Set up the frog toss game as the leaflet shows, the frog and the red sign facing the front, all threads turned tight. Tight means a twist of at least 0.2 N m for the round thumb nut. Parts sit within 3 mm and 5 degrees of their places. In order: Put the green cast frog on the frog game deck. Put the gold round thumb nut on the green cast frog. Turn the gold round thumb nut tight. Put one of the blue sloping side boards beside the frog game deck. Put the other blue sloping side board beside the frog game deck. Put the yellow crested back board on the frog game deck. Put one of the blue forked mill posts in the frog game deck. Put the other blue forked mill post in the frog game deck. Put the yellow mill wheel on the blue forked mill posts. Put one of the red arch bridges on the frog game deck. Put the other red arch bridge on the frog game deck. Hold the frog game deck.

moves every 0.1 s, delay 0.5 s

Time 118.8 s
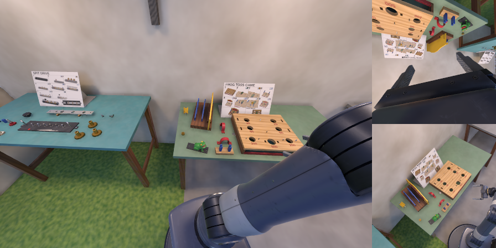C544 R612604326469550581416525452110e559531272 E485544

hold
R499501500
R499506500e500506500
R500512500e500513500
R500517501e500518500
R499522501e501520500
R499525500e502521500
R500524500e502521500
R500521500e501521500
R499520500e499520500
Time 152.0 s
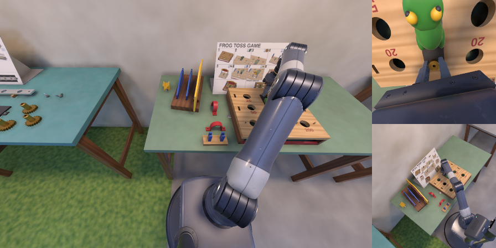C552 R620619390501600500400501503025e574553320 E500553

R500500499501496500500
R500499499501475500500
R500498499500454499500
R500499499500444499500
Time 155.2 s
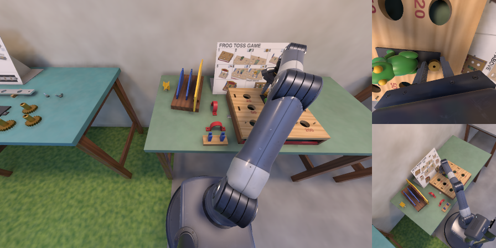C552 R620619391500600500447500585034e574554320 E500553

hold
R500499499500525500500
R500499499500550500500
R500499499500558500500
R500499499500558500500
R500499499500559500500
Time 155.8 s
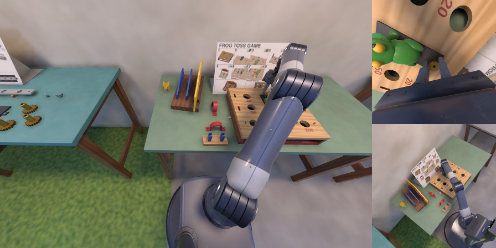C552 R620619391500600500431500573026e574553320 E500553

R500499498500559501500
R500499498500558501500
R500499498500559501500
R499499497500558500500
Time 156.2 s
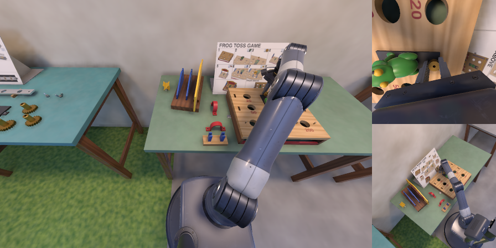C552 R620619391500600500494500600026e574553320 E500553

R499499497500559501500
R499499497500559501500
R499499497499559501500
R498499497499559501500
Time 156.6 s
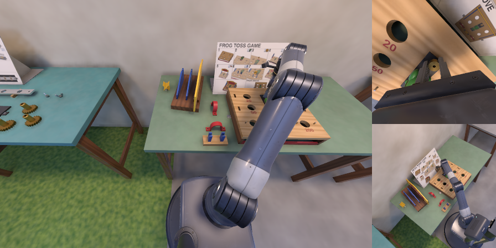C552 R620619391500600500574500568025e574554320 E500553

R498500497500559501500
R498500497500559501500
R498500497500558501500
R497500497500558501500
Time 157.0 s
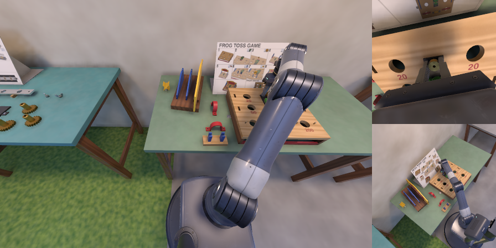C552 R620619391501600501599499485025e574554320 E500553

R497500498500559502500
R497500498501558502500
R497500498501559501500
R497500498500558501500
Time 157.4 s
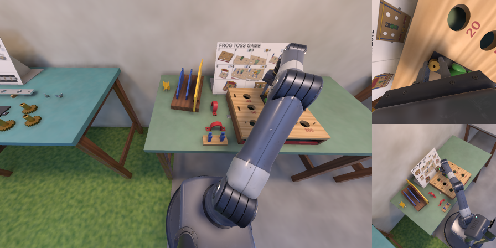C552 R620619391501600500551500414025e574553320 E500553

R497500499500559501500
R497500499500558501500
R498499499501557501500
R498499499501551501500
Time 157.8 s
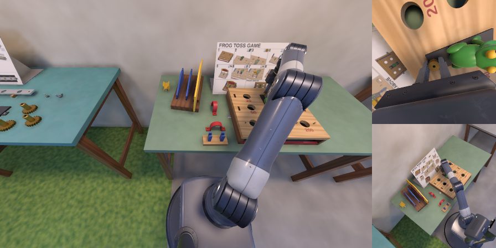C552 R620619391501600500465500406025e574554320 E500553

R498499499500542501500
R498499499500530501500
R498499500500519501510
R498499500500510501509
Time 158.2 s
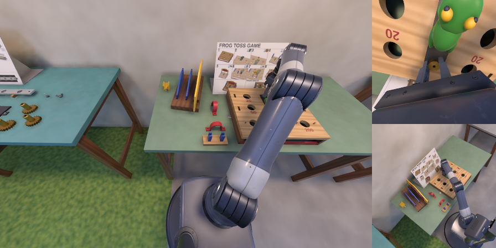C552 R620619390501600500405500468025e574553320 E500553

hold
R500500499
R500500499500496500500
R500499499500475500500
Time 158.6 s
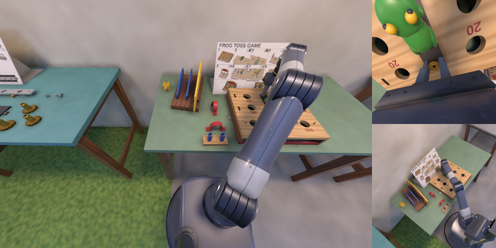C552 R620619390501600500403501523025e574553320 E500553

R500499499500453499500
R500499499501443499500
R499499499500442500500
R500499499500442500500
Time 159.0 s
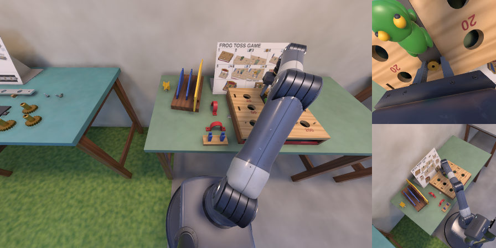C552 R620619391500600500404500528034e574554320 E500553

R500499499500442500500
R500499499500441500500
R500499499500442500500
R500500499500442500500
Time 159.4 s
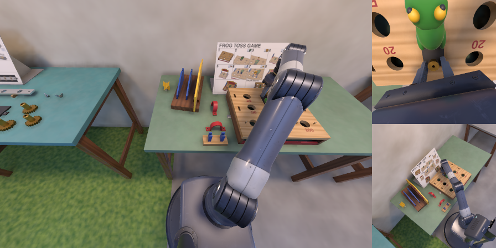C552 R620619391500600500408500460034e574553320 E500553

R499499499500441499500
R499499500500442499500
R500499500500442500500
R500500499500442500500
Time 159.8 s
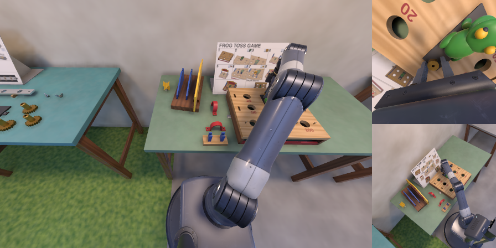C552 R620619391500600500472500404034e574554320 E500553

R500499499500442500500
R499499499500442500500
R500499499500442499500
R500499499500442499500
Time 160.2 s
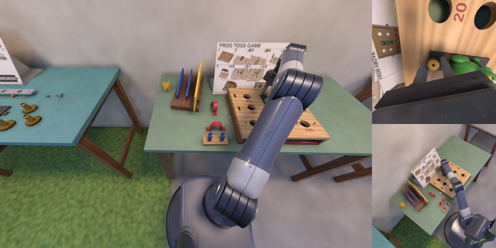C552 R620619391500600500557500418034e574554320 E500553

R499499499500442500500
R499500499500441500500
R500499499500441500500
R500499499500442499500
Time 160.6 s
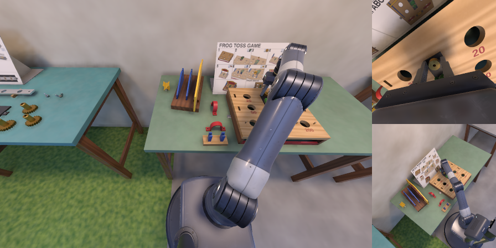C552 R620619391500600500600500492034e574553320 E500553

R500499499500442499500
R500499499500442500500
R500499500500441500500
R500500500500442500500
